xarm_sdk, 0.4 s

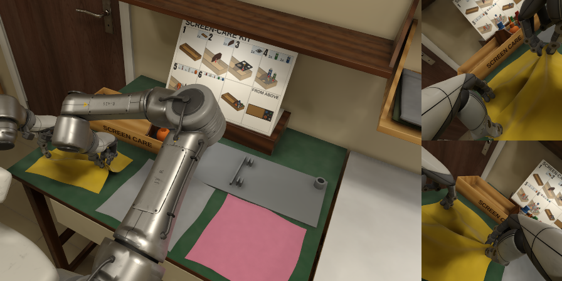R 512 100 48, 2 0 -100, 100 3 2, 0, tips 18 46 133, 26 62 135, 7 62 135, -11 47 60. L 525 284 19, 2 -1 -100, -98 21 -2, 57, tips 13 -14 134, 26 -87 135, 7 -88 135, -11 -43 72. Base. Camera -63 -428 800, 72 24 -65, 39 -92 9
right.set_servo_cartesian([511.5, 100.2, 47.8, 179.1, 0.1, 91.9])
right.set_gripper_position(0)
right.move_thumb(17.9, 46.3, 133.0)
right.move_index(26.1, 61.7, 134.8)
right.move_middle(6.8, 61.9, 134.8)
right.move_ring(-11.1, 46.8, 60.2)
left.set_servo_cartesian([524.8, 284.3, 18.9, -178.9, -0.3, -102.0])
left.set_gripper_position(466)
left.move_thumb(12.6, -14.3, 134.4)
left.move_index(25.5, -87.3, 135.4)
left.move_middle(6.9, -87.6, 135.5)
left.move_ring(-10.7, -43.4, 71.7)
base.move(0.0, 0.0, 0.0)

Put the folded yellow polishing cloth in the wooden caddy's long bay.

right.move_thumb(18.9, 59.3, 128.0)
right.move_index(24.5, 54.2, 132.0)
right.move_middle(6.4, 55.8, 132.1)
right.move_ring(-11.1, 46.9, 60.2)
left.set_servo_cartesian([524.6, 284.0, 13.9, -178.9, -0.3, -102.0])
left.set_gripper_position(462)
left.move_thumb(12.5, -15.2, 134.3)
left.move_index(25.5, -86.3, 135.4)
left.move_middle(6.8, -86.6, 135.5)
left.move_ring(-10.7, -43.4, 71.8)
base.move(0.1, 0.0, 0.0)
